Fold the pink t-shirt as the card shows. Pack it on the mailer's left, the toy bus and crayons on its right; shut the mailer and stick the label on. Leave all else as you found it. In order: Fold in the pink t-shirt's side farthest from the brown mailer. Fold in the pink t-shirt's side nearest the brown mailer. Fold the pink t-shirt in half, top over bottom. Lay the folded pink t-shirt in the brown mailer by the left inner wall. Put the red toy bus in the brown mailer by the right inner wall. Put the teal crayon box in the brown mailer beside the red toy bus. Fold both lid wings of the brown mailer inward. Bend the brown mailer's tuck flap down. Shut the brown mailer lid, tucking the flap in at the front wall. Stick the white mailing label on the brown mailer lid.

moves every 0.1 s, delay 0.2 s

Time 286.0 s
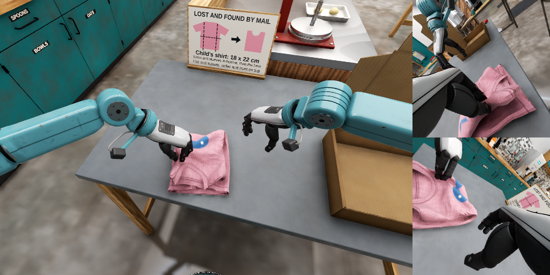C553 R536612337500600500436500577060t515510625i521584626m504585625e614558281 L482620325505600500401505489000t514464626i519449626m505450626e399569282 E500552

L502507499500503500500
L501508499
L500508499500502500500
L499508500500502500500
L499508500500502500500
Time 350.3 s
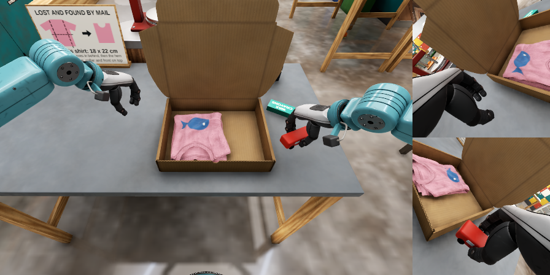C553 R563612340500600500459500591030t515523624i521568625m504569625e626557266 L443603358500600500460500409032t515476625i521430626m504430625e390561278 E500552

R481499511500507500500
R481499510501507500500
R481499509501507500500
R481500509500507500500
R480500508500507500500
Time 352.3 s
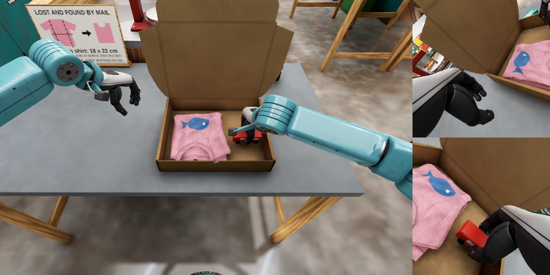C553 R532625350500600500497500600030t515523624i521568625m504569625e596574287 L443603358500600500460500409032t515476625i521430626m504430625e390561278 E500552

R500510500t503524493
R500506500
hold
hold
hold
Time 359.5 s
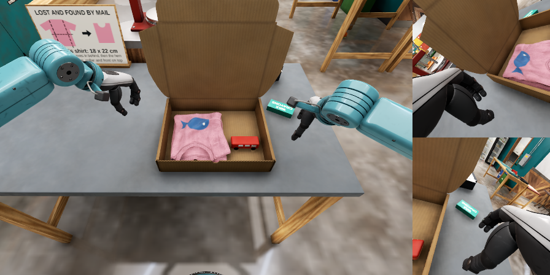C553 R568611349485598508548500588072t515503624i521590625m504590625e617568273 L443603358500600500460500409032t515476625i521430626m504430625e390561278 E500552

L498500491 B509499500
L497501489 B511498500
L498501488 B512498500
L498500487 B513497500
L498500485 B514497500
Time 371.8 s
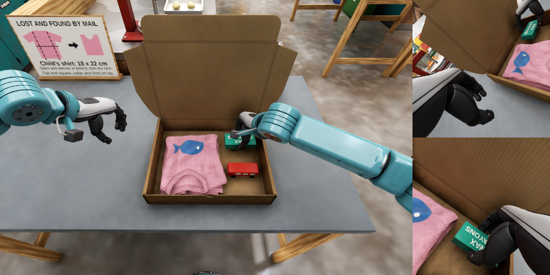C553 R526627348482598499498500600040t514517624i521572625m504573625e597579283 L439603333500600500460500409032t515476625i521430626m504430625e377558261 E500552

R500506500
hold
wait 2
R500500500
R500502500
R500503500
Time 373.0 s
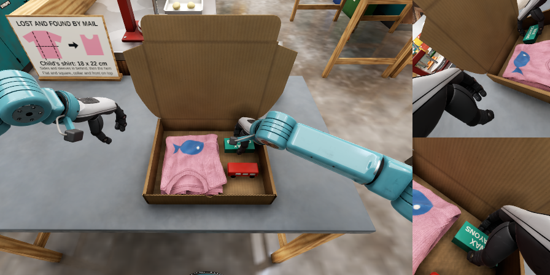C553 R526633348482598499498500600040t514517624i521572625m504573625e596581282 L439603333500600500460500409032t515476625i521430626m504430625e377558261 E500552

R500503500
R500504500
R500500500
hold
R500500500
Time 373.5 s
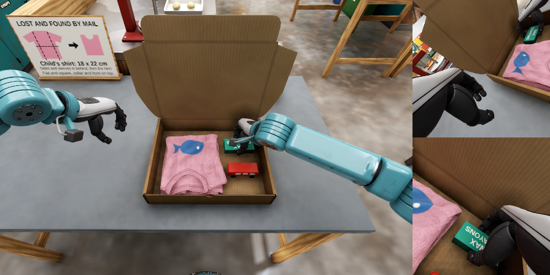C553 R526634348482598500498500600040t514517624i521572625m504573625e596582282 L439603333500600500460500408032t515476625i521430626m504430625e377558261 E500552

Rt502515498
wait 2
Rt501511499i500493499m501496499
Rt500504500i500498500m500499500
Rt500499500i500501500m500501500
Rt500499500i500501500m500501500
Rt500498500i500502500m500502500
Rt500498500i500502500m500503500
Rt500495500i500506500m500507500
Rt500497500
Rt501499500
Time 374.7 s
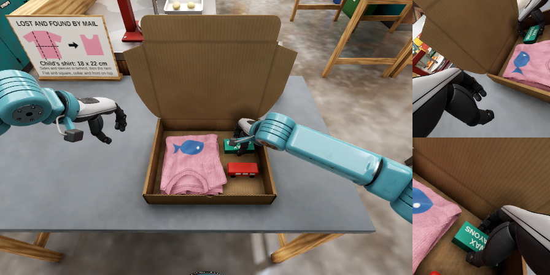C553 R526633348482598499498500600045t514514624i521575625m504575625e596581282 L439603333500600500460500409032t515476625i521430626m504430625e377558261 E500552

Ri500502500m500501500
hold
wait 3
R500498500
R500493500
R500486500
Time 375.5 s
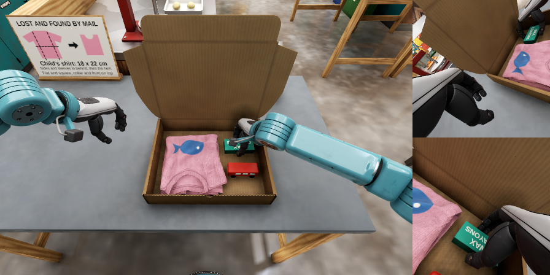C553 R526633348482598499498500600053t515512624i521580625m504581626e596582282 L439603333500600500460500409032t515476625i521430626m504430625e377558261 E500552

R500478499
R501472498
R503468496
R505467494
R508470492
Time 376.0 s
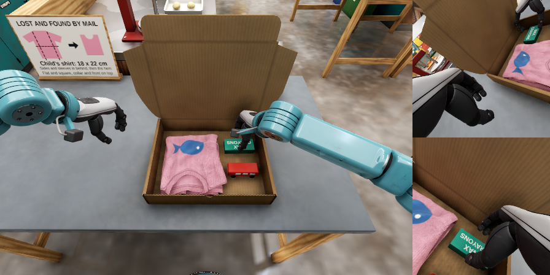C553 R526623347482598500498500600053t515512624i521580625m504581626e597579283 L439603333500600500460500409032t515476625i521430626m504430625e377558261 E500552

R512474491500499499500
R517479490500495498500e519484496
R521483490501491497500
R526486490501490496500
R530488489501490496500
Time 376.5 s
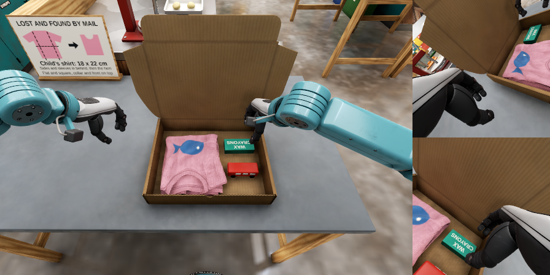C553 R533609342484599500493499600053t515512624i521580625m504581626e605572283 L439603333500600500460500409032t515476625i521430626m504430625e377558261 E500552

R533490490501490496500
R533493491501490496500
R532494493501489496500
R530496494500489496500
R528497495500490495500
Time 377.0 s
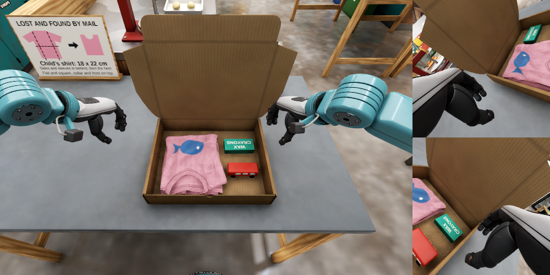C553 R549603337492600500474498597053t515512624i521580625m504581626e619564273 L439603333500600500460500409032t515476625i521430626m504430625e377558261 E500552

R527497496500490495500
R523498498500491496500
R517499499500494497500
R509500499
R503500500500499500500
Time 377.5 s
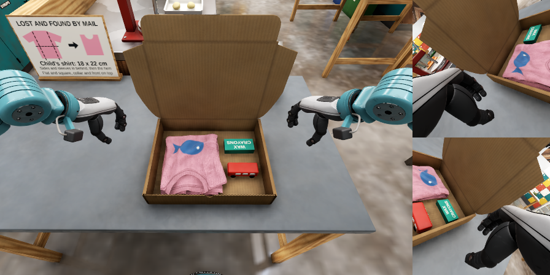C553 R563602336500600500457500590053t515512624i521580625m504581626e627556265 L439603333500600500460500409032t515476625i521430626m504430625e377558261 E500552

R500501500
hold
hold
hold
R501498501500501502500t500501500i500499500 L499498501500499498500t500505500i500495500m500495500
R502497502500502504500t500506500i500497500m500498500 L498496502500498495500t500507500i500493500m500493500
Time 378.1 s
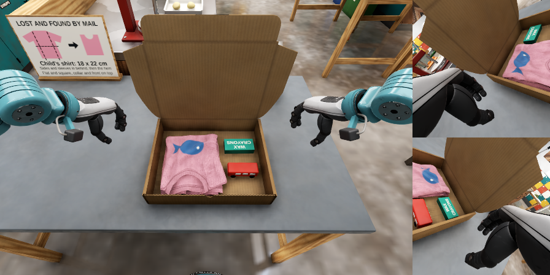C553 R565602335500600500456500590053t515512624i521580625m504581626e628555263 L439603333500600500460500409032t515476625i521430626m504430625e377558261 E500552

R503496503499503506500t500503500i500498500 L497495503499497493500
R503495504499504508500t500503500i500498500 L496495503499496492500
R504493505499505510500t500508499i500494499m500496499 L496493505499495490500
R504492506499505512500t500502500i500499500m500499500 L495491506499495488500
R504492507498505513500t500507499i500496499m500497499 L495491507498495487500
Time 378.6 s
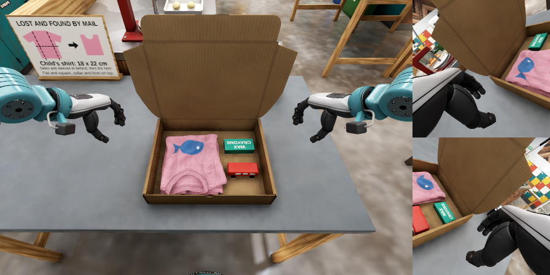C553 R566600337490599499461497592047t515516624i521578625m504579626e629555262 L438601334511599499464503407045t515483625i521423626m504423625e375557259 E500552

R504492507498506513500t500497500i500502500m500499500 L495491508498494487500
R504492508499506513500 L496492508499494487500
R504492508499506513500i500502501 L496492507499494488500
R503492508499505513500 L496491508499495488500
R503492509498505513500e501497499 L497491509499495487500
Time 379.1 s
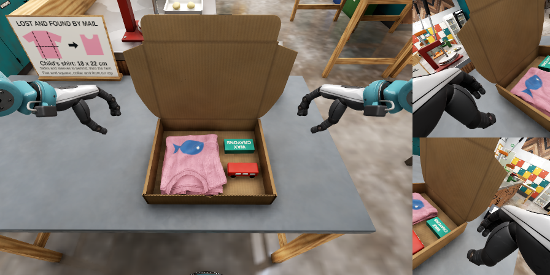C553 R567595341467594498471492595043t515518624i521576625m504576625e631553259 L437596338534594499476508403045t515483625i521423626m504423625e374556255 E500552

R503493509498506513500 L497492509498494487500
R503492509499506512500 L497492509498494487500
R503493509499506512500 L498492509499494487500
R503492510499506513500 L498492510499494487500
R502493509498506513500 L498492510499495487500
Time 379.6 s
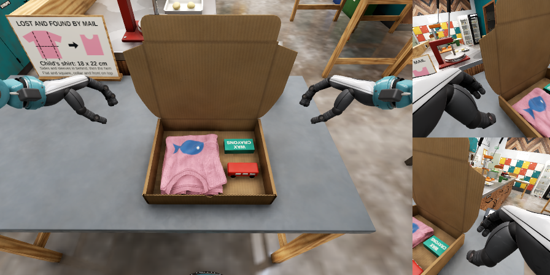C553 R567591346446584500484490598044t515517624i521577626m504576625e631553258 L436591343555583502488510401045t515483625i521423626m504423625e373556254 E500552

R502493509498505513500 L498492510499495487500
R501492511499505513500 L499492510499494487500
R501491512499506513500 L500492511498494488500
R501490513499506513500 L500491513498494488500
R501491514498506513500 L500490514499494487500
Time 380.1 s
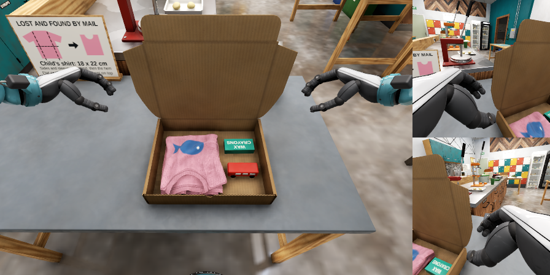C553 R568586351427569504496490599044t515517624i521576626m504576625e630555258 L436586348573568507501510400045t515483625i521423626m504423625e374558253 E500552

R500491515498506513500 L500490514499494487500
R500490516498506512500 L500490514499494487500
R499491515499506512500 L501492514499495487500
R498492514499506513500 L501493514499495487500
R497495512499505513500 L502495513498494487500
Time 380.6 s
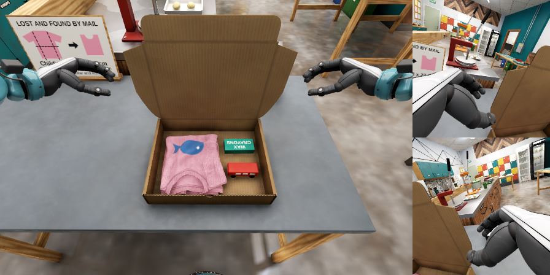C553 R567580359414550510509495599044t515517624i521576626m504576625e628559261 L436580356586550514513506401045t515483625i521423626m504423625e376562256 E500552

R497497511499505512500 L503496512498494488500
R492499509499504509500 L507498511499496491500e505504506
R486499508499503506500 L513500509500497495500
R478500506 L522500507
R473500505 L527500504500500499500
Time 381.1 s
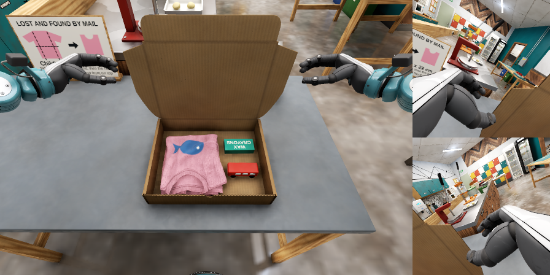C553 R564577365407532517518500598044t515517624i521576626m504576625e625564263 L439577363592532521522500402045t515483625i521423626m504423625e379566259 E500552

R474500503e496494511 L526500503
R479500502e498493509 L520500502
R489500501 L511499501
R496500500
L501500500
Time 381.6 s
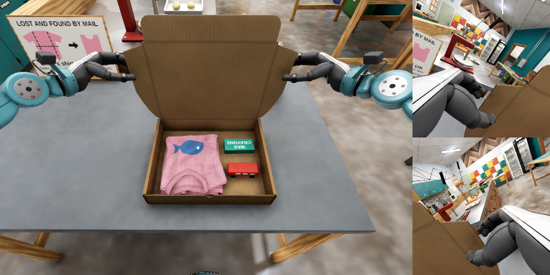C553 R552577367407531517518500598044t515517624i521576626m504576625e622563269 L450577365593531522523500403045t515483625i521423626m504423625e382565265 E500552

hold
hold
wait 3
L500501500
hold
hold
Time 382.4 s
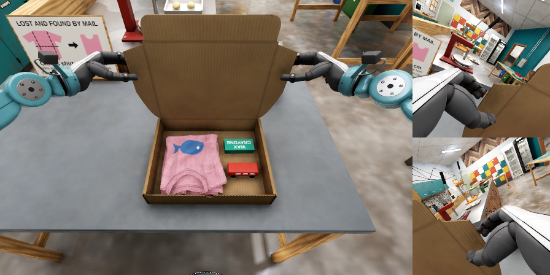C553 R552577367407531517518500598044t515517624i521576626m504576625e622562269 L451577365593531522523500403045t515483625i521423626m504423625e382565265 E500552

hold
Rt500505501i500494500m500495501 Lt500494500i500505500m500505500
hold
Rt500505500i500494500m500495500 Lt500494500i500506500m500505500
Rt500505500i500494500m500494500 Lt500495500i500506500m500505500
Rt500505500i500494500m500494500 Lt500495500i500506500m500505500
Rt500504500i500494500m500494500 Lt500495500i500506500m500505500
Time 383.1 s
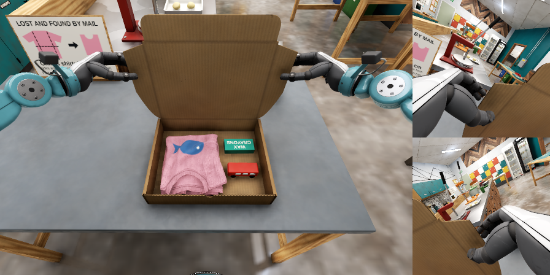C553 R552577367407531517518500598034t515522625i521571626m504572626e622562269 L451577365593531522523500403035t515478625i521428626m504428625e382565265 E500552

Rt500505500i500494500m500494500 Lt500495500i500506500m500505500
Rt500505500i500494500m500494500 Lt500495500i500506500m500505500
Rt500505500i500494500m500494500 Lt500495500i500506500m500505500
Rt500505500i500494500m500494500 Lt500495500i500506500m500505500
Rt499505500i500494500m500494500 Lt500495500i500506500m500505500
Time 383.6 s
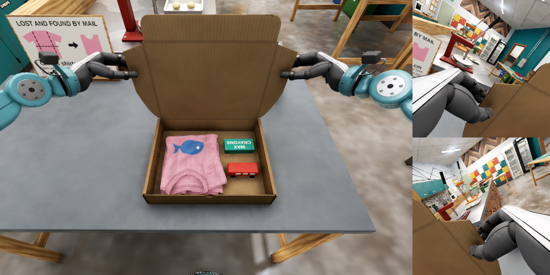C553 R552577367407531517518500598018t516529625i521562626m504563626e622562269 L451577365593531522523500403019t515471625i521437626m504435625e382565265 E500552

Rt499505500i500493500m500494500 Lt500495500i500506500m500505500
Rt500506499i500494499m500494499 Lt500495500i500507500m500505500
Rt500506499m500495499 Lt500494500m500505500
Rt500504500 Lt500494500i500504499m500505500
Rt500506498i500495499 Lt500498499i500504499m500503500
